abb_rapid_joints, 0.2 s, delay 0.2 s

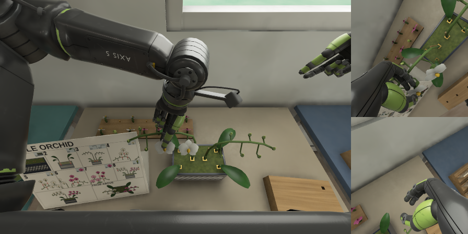R joints 120 75 -95 103 -84 99 -84, 430 -367 435, -2 55 -83, 44 -74 -50, 25, tips 15 27 124, 23 67 125, 6 67 125, -10 40 66, -21 39 60. L joints 109 12 -96 116 -72 95 -92, 270 25 328, -56 34 -75, -79 3 61, 15, tips 15 -31 124, 24 -62 125, 6 -60 124, -10 -41 62, -22 -39 56. Torso joints 444. Base. Head 0 54. Camera 95 -3 683, 58 0 -81, 0 -100 0
T_ROB_R: MoveAbsJ [120.4,74.6,-94.6,102.8,-84.1,99.4,-83.8], vmax, fine, tool0;
T_ROB_R: g_MoveTo 24.6;
T_ROB_R: Set_thumb [15.2,27.2,124.4];
T_ROB_R: Set_index [23.3,66.8,125.3];
T_ROB_R: Set_middle [6.0,66.7,125.1];
T_ROB_R: Set_ring [-10.1,40.5,66.3];
T_ROB_R: Set_little [-21.3,39.3,59.6];
T_ROB_L: MoveAbsJ [109.4,12.2,-95.6,116.0,-72.1,95.2,-91.8], vmax, fine, tool0;
T_ROB_L: g_MoveTo 15.2;
T_ROB_L: Set_thumb [14.8,-30.8,124.4];
T_ROB_L: Set_index [23.5,-61.6,125.3];
T_ROB_L: Set_middle [5.9,-60.5,124.4];
T_ROB_L: Set_ring [-10.1,-41.1,62.3];
T_ROB_L: Set_little [-21.9,-39.4,56.0];
Set_torso [444.3];
Set_base [0.0,0.0,0.0];
Set_head [0.1,54.3];

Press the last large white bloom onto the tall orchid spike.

T_ROB_R: MoveAbsJ [120.5,74.6,-94.6,102.8,-84.0,99.5,-83.7], vmax, fine, tool0;
T_ROB_R: g_MoveTo 24.7;
T_ROB_R: Set_thumb [15.2,26.8,123.9];
T_ROB_R: Set_index [23.2,67.1,125.3];
T_ROB_R: Set_middle [6.0,65.9,124.9];
T_ROB_R: Set_ring [-10.2,40.6,66.5];
T_ROB_R: Set_little [-21.0,38.8,58.9];
T_ROB_L: MoveAbsJ [113.9,14.5,-92.9,111.0,-67.1,99.6,-95.5], vmax, fine, tool0;
T_ROB_L: g_MoveTo 16.7;
T_ROB_L: Set_thumb [14.9,-30.6,124.2];
T_ROB_L: Set_index [22.9,-61.3,125.2];
T_ROB_L: Set_middle [6.7,-62.7,125.6];
T_ROB_L: Set_ring [-10.1,-41.2,65.1];
T_ROB_L: Set_little [-21.7,-39.4,57.8];
Set_base [0.1,0.0,0.0];
